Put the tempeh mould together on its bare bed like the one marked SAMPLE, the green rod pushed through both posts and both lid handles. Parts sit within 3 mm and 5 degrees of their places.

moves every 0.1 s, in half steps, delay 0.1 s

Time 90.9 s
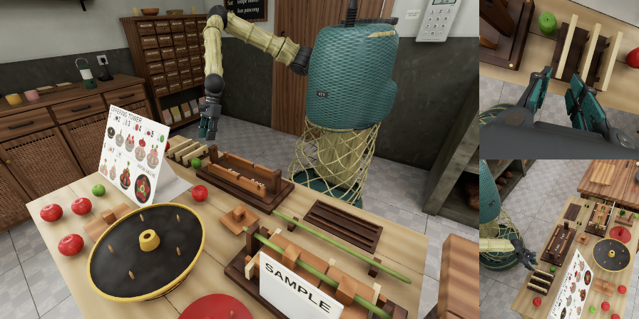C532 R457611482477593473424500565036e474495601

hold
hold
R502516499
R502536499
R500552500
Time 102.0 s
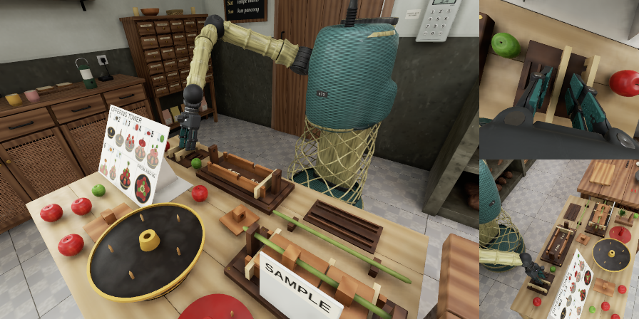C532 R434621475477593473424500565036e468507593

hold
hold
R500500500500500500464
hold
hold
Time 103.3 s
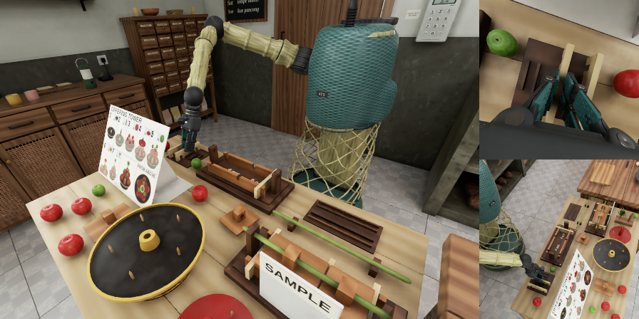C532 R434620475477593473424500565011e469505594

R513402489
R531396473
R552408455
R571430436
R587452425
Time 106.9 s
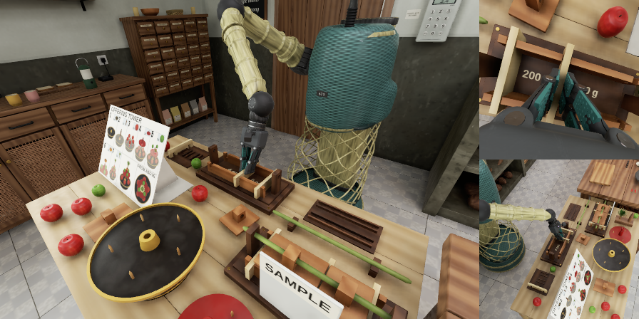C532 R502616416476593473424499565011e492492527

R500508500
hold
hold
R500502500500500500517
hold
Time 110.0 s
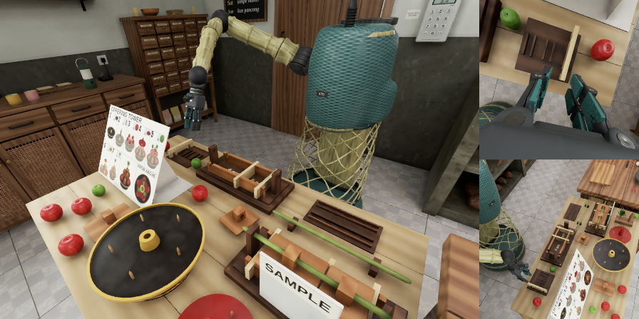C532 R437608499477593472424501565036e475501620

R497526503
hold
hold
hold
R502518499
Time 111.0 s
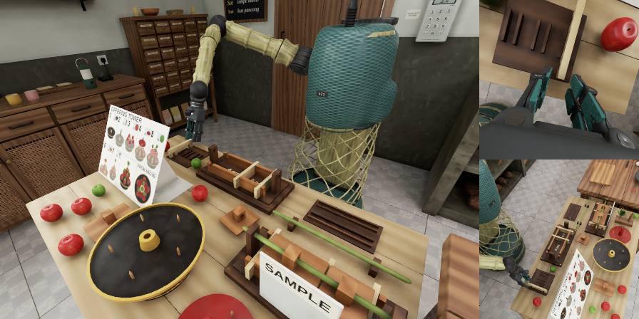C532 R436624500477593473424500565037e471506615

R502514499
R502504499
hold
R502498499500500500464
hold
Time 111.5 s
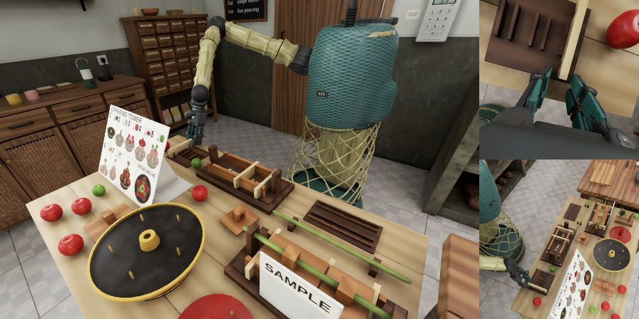C532 R436626500476593473424499565034e471507615

hold
hold
hold
hold
R500482500
R502460499
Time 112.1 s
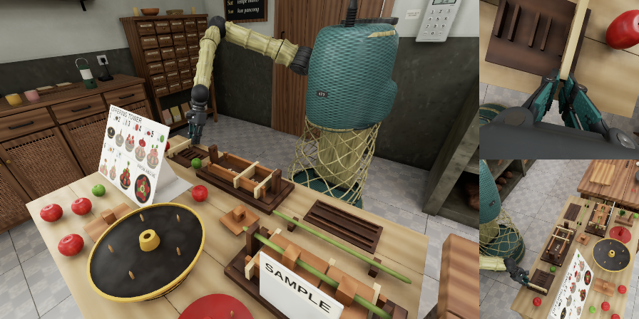C532 R436625500476593473424499565011e471506615

R504430499
R507408496
R515396487498500501500
R524394477
R541402465
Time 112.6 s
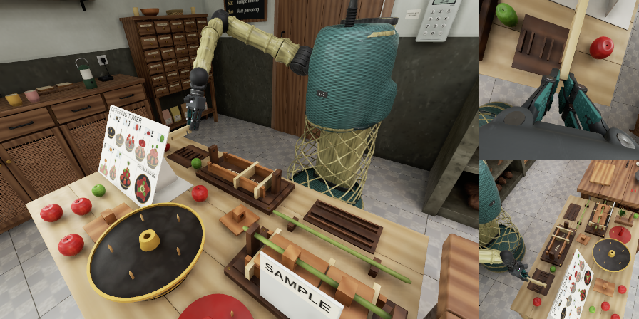C532 R439601497476593472424500565011e477498621

R558416451
R572438438
R580458429498500501500
R585478425
R588490422498500501500
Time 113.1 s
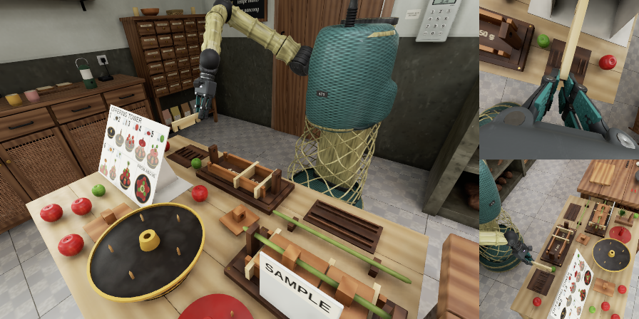C532 R458586480475593472424500565011e481485607

R588502422
R588506424498500501500
R587516427
R582530430
R567556442498498501500
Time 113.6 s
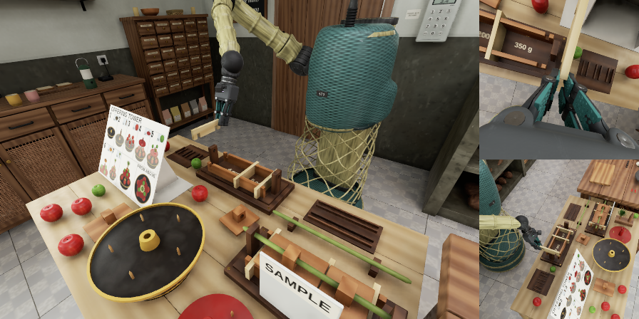C532 R481590460475592472424499566011e485476581

R551580456
R526590477e485536436
R508588493
R498568501
R499544503
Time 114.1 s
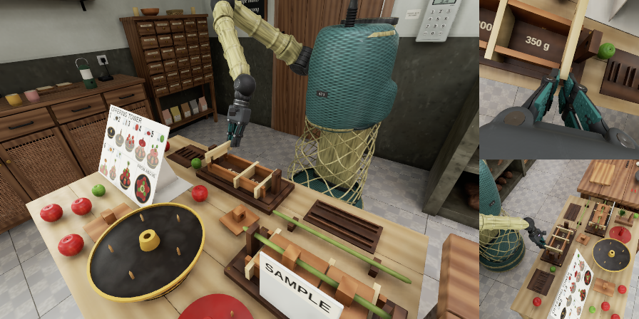C532 R488611454475592471424500565011e482484564

R500518500
hold
R500500500
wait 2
R501502502
R501506502
R500510500
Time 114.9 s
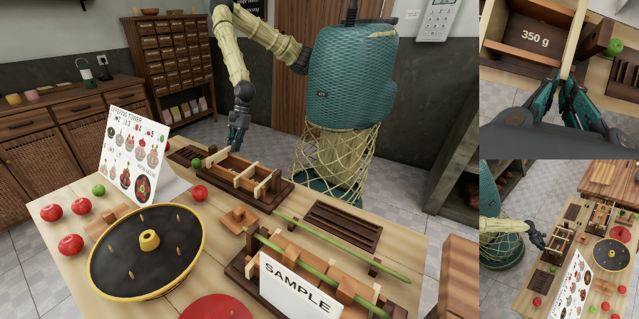C532 R488614454475592471424500565011e481486563

R500510500
R500510500502502499500
R500510500
R499510498502500499500
R499510498502500499500
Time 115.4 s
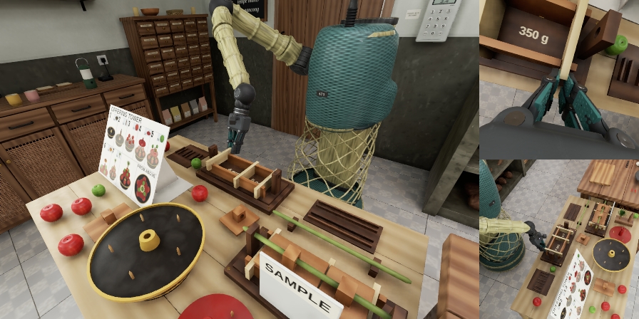C532 R488617454475593471424500565011e480487562

R500508500503500497500
R500508500
R500510500
R500510500502500499500
hold
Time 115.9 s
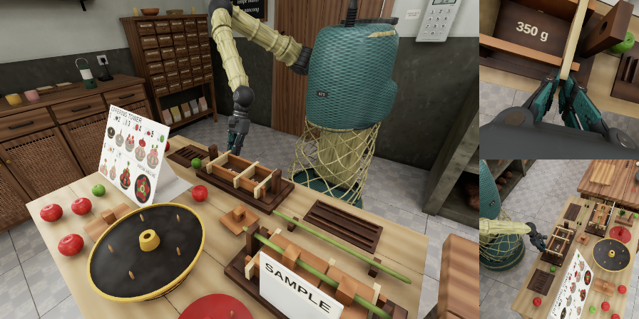C532 R488620454477593473424500565011e480489560

hold
R500502500502500499517
hold
hold
hold
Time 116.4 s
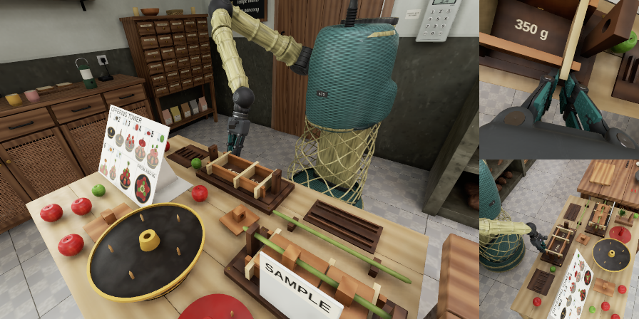C532 R488620454477594474424499565028e480489560

hold
R502498499
hold
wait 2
R506480504
R509456509
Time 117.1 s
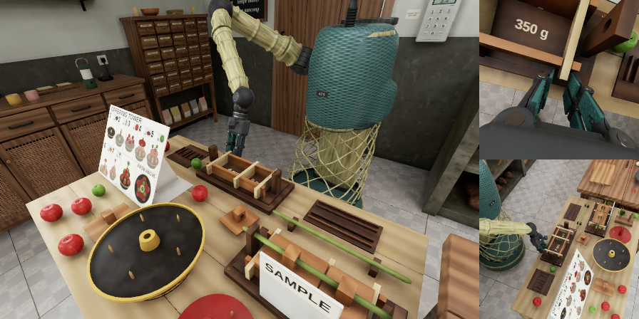C532 R488619454477594474424499565028e480488561

R512430498
R511420475500502500500
R509440432500504500500
R507468394498504501528
R505490376498506501500
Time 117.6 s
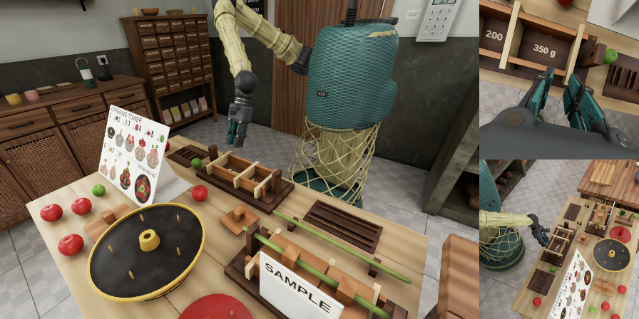C532 R491603442476594474425500566029e485482556

R504494374498506501500
R506496378498506501500
R506498378497508503500
R506498374497508503500
R506500374497506503500
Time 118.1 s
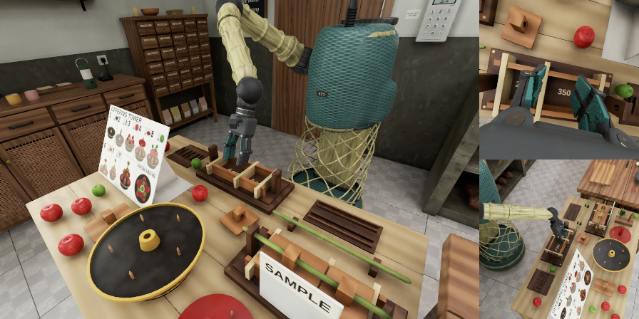C532 R492602408474593475430499571056e493490528

R505500376496506501500
R504504379494506502500
R504510380495506504500
R505520389497504503500
R503530421
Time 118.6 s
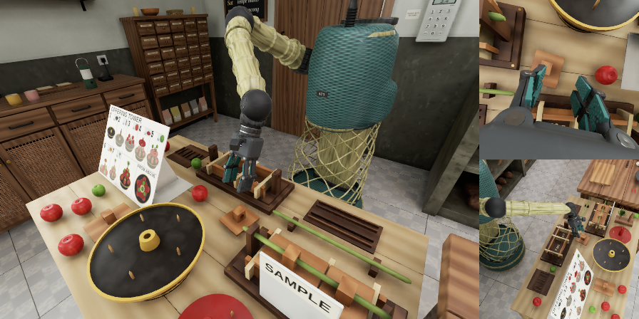C532 R494605376472593475434500575056e503506503

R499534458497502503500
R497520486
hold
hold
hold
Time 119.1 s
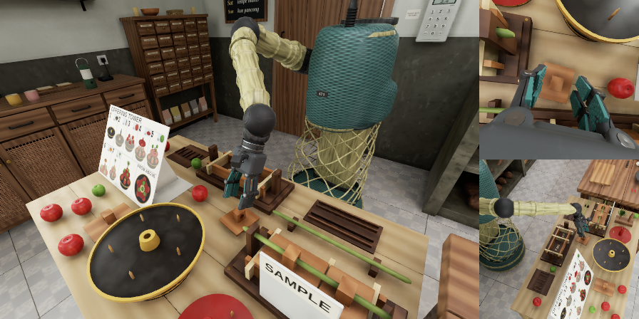C532 R494609371470592474435500576056e506511497

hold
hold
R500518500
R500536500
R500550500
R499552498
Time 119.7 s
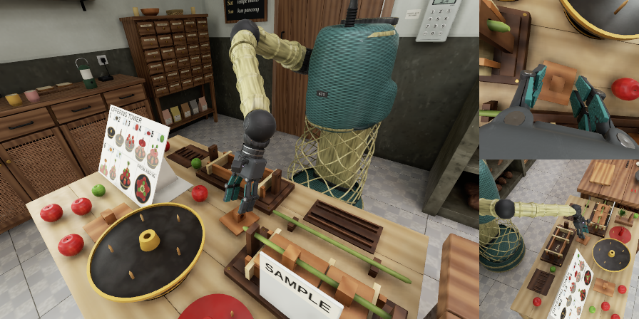C532 R493616371470592474434500576056e506514496

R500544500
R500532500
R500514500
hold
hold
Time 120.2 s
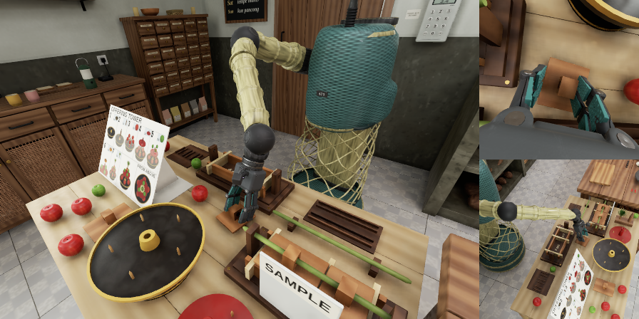C532 R493623371470592474434500576056e505518495

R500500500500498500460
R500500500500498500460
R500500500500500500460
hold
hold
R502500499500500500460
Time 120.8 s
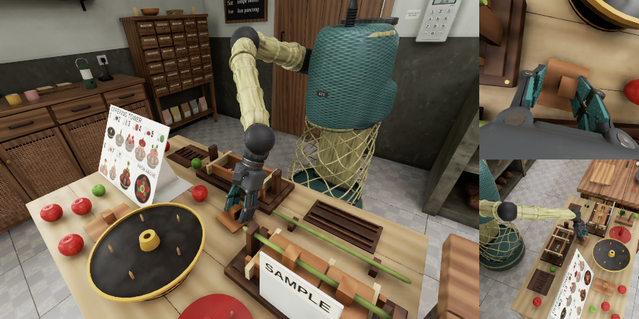C532 R493623371470592474434500575038e505518495

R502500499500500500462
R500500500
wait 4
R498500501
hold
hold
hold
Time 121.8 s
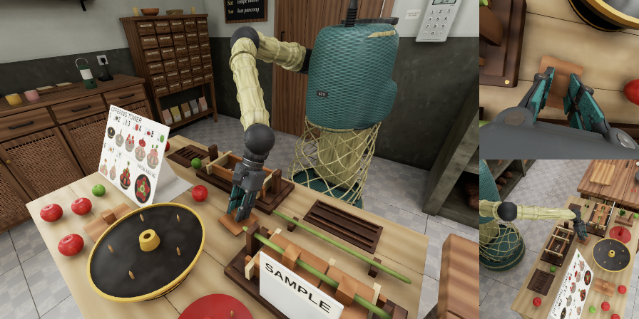C532 R493623371470592474434500575028e505518495

R500480500
R501456502
R504422507500498500500
R509398514500496500500
R516386530500492500500e494420546
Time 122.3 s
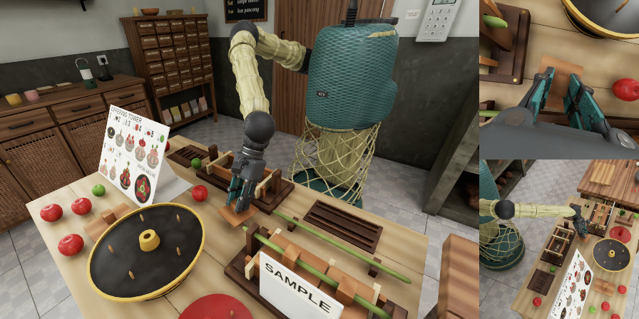C532 R494609372470592473433500574028e505510499

R523390549499490498500e489412561
R534416575499490498500e483414575
R543446597500490500500e480420585
R549482610502490499500
R550508612502492499500
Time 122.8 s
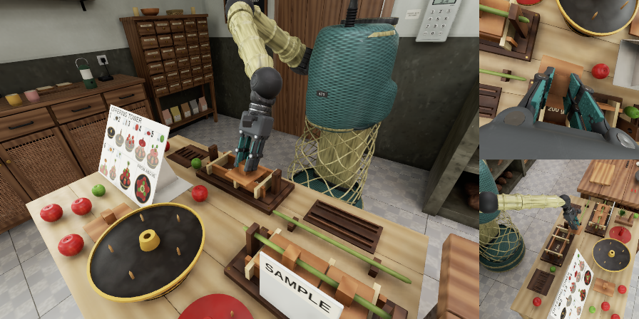C532 R503590393473591470426501568028e501487519

R542540595502494499500
R532562570503494497500
R519564538
R506548513
R503524503500500500500
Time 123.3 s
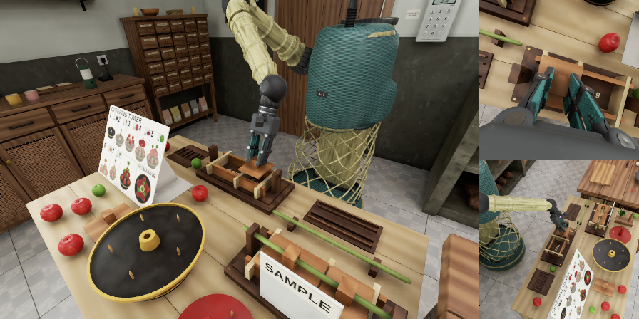C532 R510602409475592470424501565028e498485525

hold
hold
hold
hold
R500504500
R500510500501502502500
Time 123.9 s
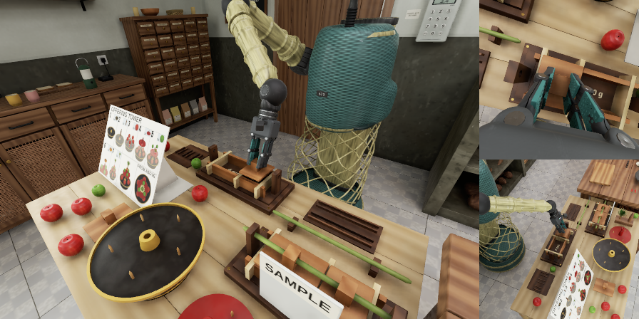C532 R510603409475592469424501565028e498486525

R500512500
R502510499
R502510499
R500510500
hold
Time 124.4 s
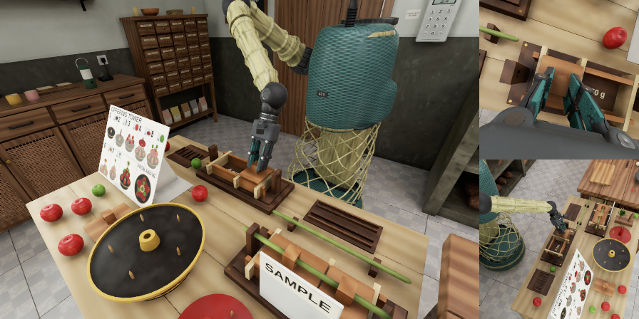C532 R511607409474592470424500565028e498487523

hold
hold
R500500500500500500516
hold
hold
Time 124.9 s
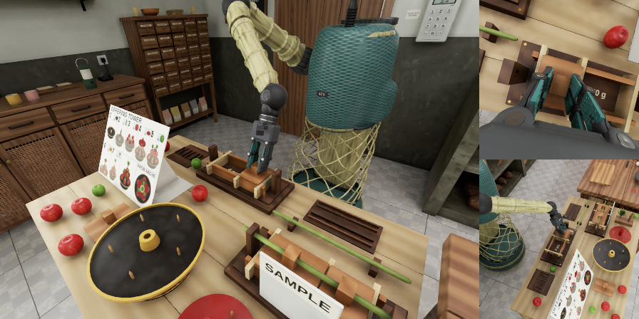C532 R510607409474592470424500565044e498487523

hold
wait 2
R502496499
R502484499e502482499
R500466500e502464499
R500450500e501454502
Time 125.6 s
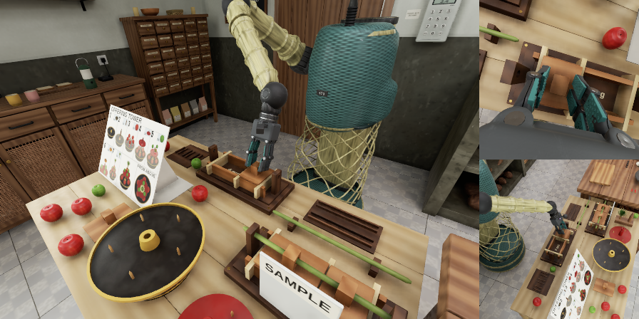C532 R510603409474592470424500565044e498483523

R500450500e499456504
R500456500e499458503
R500458500e500458500
R502462499e499460498
R502474499e500466494
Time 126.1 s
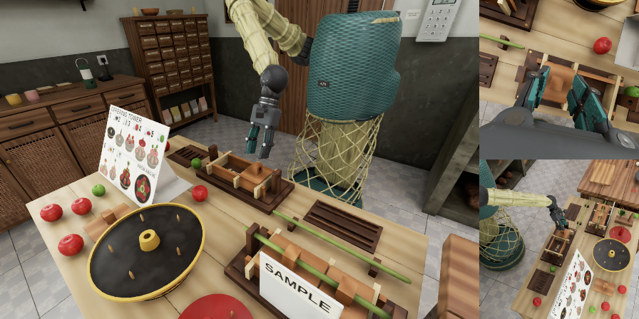C532 R510591409474592470424500565044e498471523

R501490502
hold
R500500500
hold
hold
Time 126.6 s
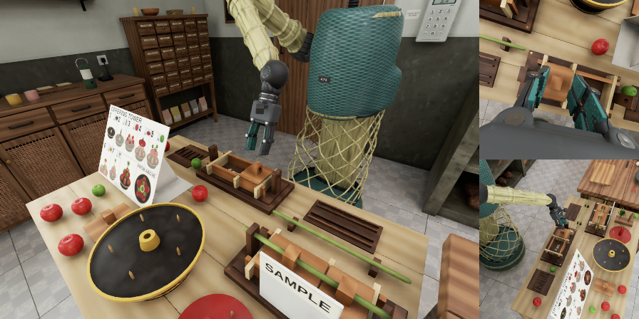C532 R510590409474592470424500565044e498469523

B501500502
B505500510
B511500523
R501502496 B517501537
R503502495502498499500 B523501551
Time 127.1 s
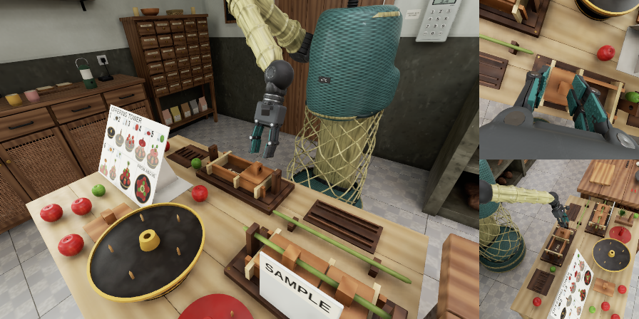C532 R517589398476592468420500560044e497469511

B528502560
R501500497 B532502567
B534502571
B534502573
B533502571
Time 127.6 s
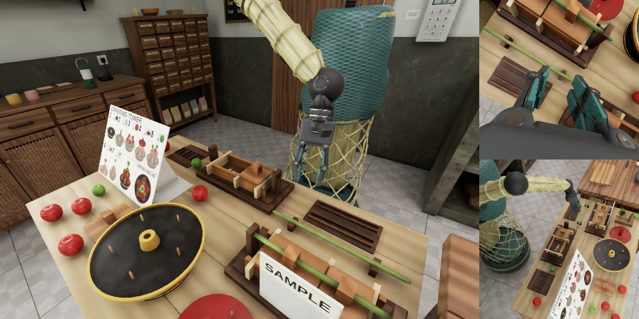C532 R550590360485592464407500537044e502470465

B531502566
B527502557
B521501545
B516501532
R497496503 B509500518
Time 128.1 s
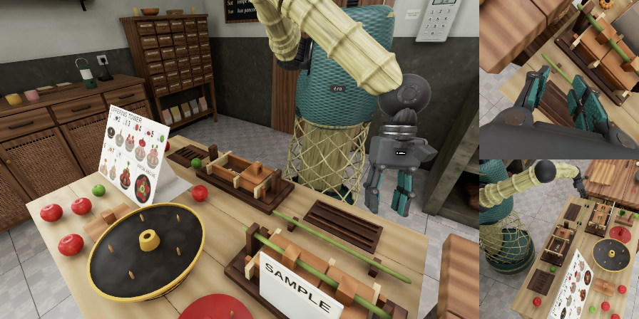C532 R580590337492592462402500519044e513470431

hold
R497498503
hold
R500500500
hold
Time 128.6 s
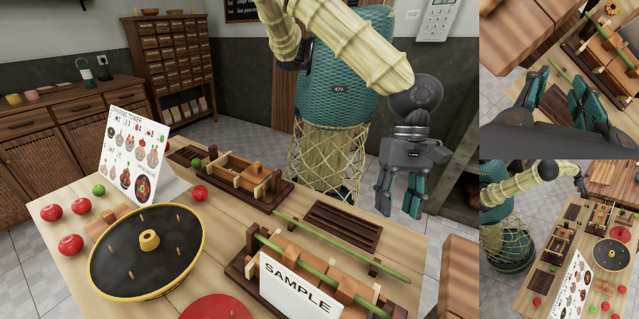C532 R581590336493592462402500518044e513470429

hold
R479500505500504500512
R454504509500508500500
R423504515500514500500
R398506522500520500500
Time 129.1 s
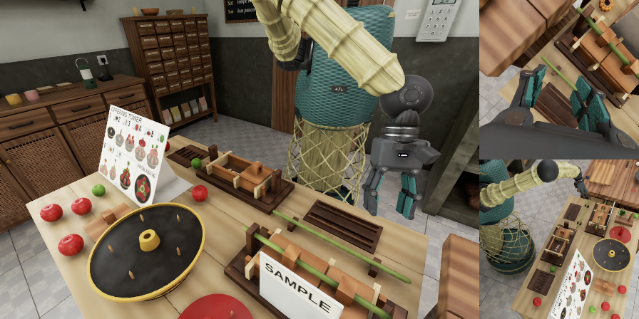C532 R572590338491592462403500524056e508469432

R384506524500526500500
R380508525500532500500
R377508522500534500500
R377508524500536500500
R376508527503540501500
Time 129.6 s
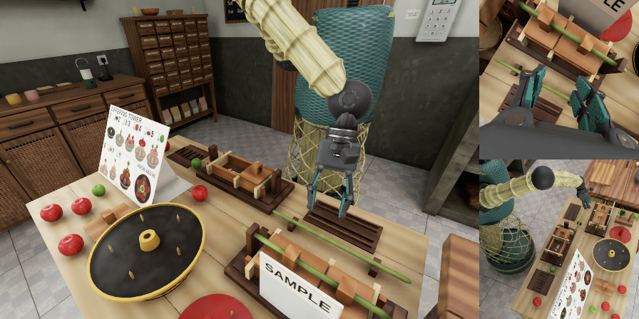C532 R539592345481592466414501550056e493467443

R378506526503542501500
R379506524501542502500
R379508524501544502500
R377508524500546500500
R375506525500548500500
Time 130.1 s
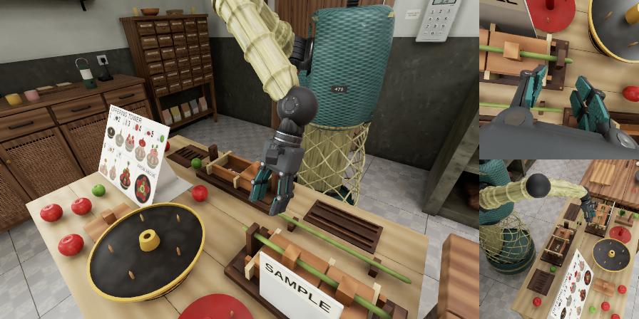C532 R505595352469592477441500581056e482468452

R380506525501546502500
R382506525501546502500
R379508524501548502500
R377508524501548502500
R380508525501546502500
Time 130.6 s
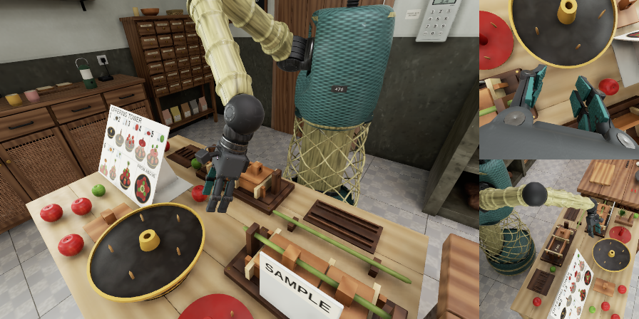C532 R472597359462592493481500598056e473472458

R380506525500546500500
R377506524500546500500
R378508526501544502500
R380508525501542502500
R381506523501540502500
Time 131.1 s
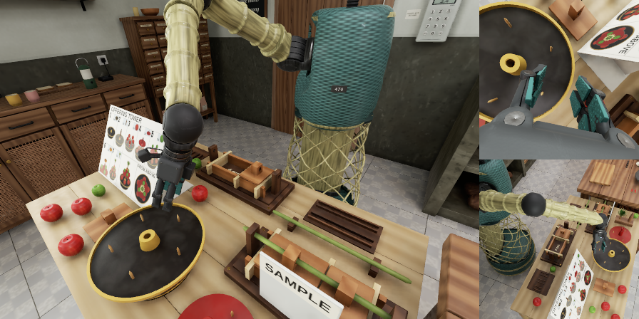C532 R439599365463592509523500597056e465480462

R380506525501540502500
R379506524500538500500
R382510525500532500500
R382512525501530502500
R386518524501528502500
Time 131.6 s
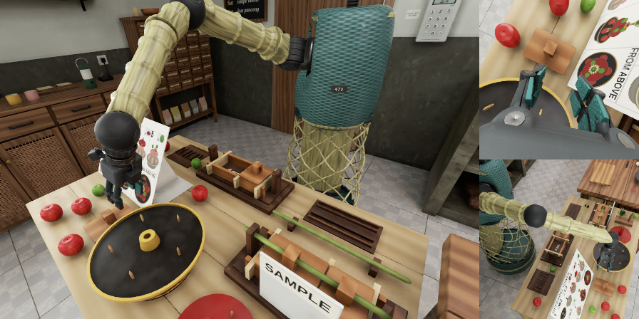C532 R406601372468592522555499584056e458493462

R397526520499522503500
R427534514499514503500
R464534506499506503500
R490520501501502502500
hold
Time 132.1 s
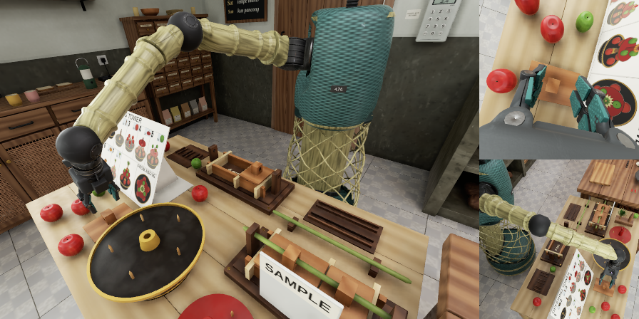C532 R389609376471592526565499576056e456506459

hold
hold
hold
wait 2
R503496497
hold
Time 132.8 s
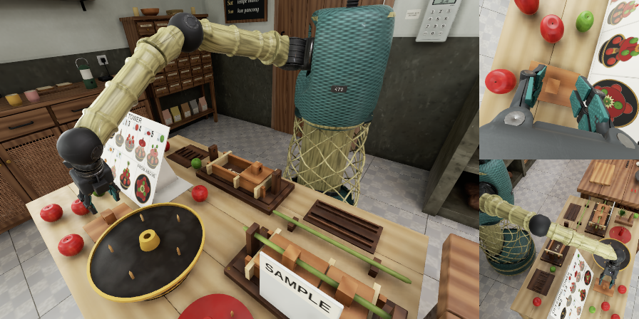C532 R389609376471592526565499576056e456506459

hold
hold
R501514496
R501534489499498503500
R501552489
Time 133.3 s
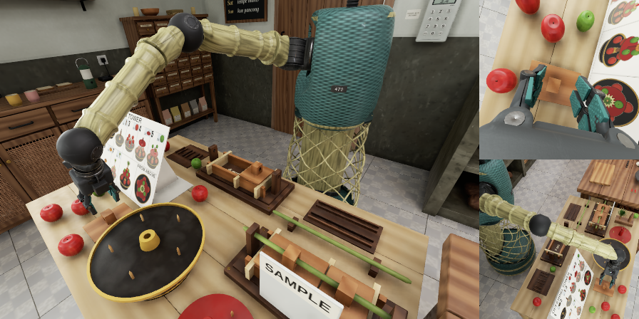C532 R389611375470592525564500576056e456508457

R501556496
R502544499
R502530499
R502514499
hold
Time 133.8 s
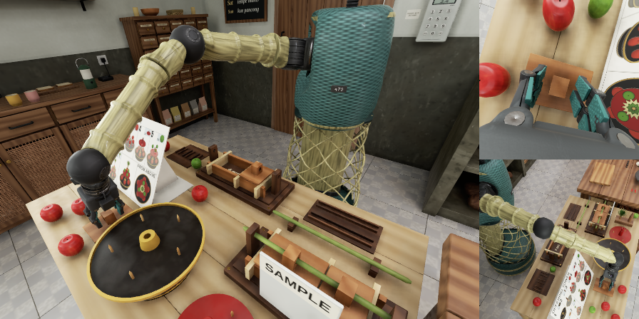C532 R389623374469592525564500577056e457515454

hold
R502498499500500500460
R502498499500500500460
R502498499500500500460
R503498501500500500465
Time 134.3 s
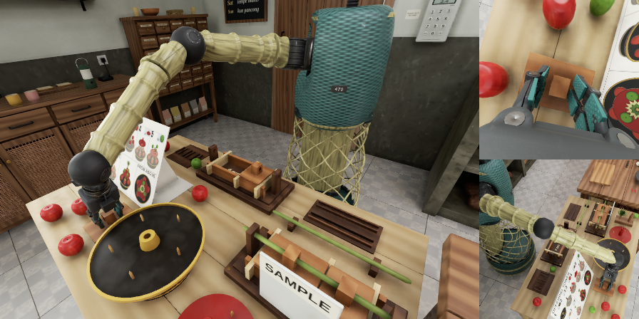C532 R389623373469592525564500577028e457515454

hold
hold
R500498500
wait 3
R502478499
R503454501500498500500
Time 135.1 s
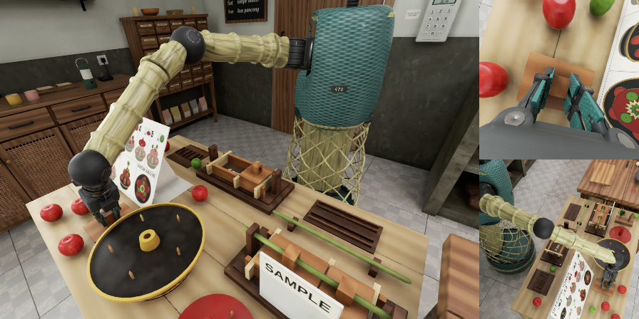C532 R389623374470592525564500577028e457514455

R504420501500492500500e502442518
R506398504500486500500
R510382505500480500500
R513380508500474500500
R520380510500470500500
